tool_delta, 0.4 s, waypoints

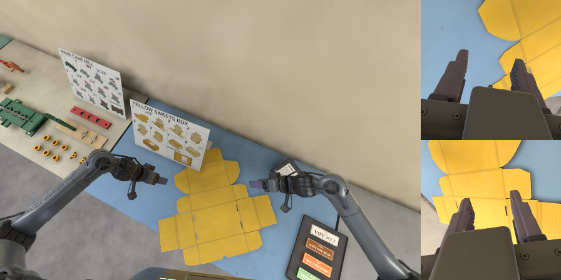R 205 764 90, -58 81 12, 81 55 20, 49. L -236 791 113, 34 94 -3, 87 -32 -38, 57. Base. Camera 945, 0 93 36, 100 0 0

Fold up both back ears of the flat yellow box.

R576452559525513462491 L537491541513499538443
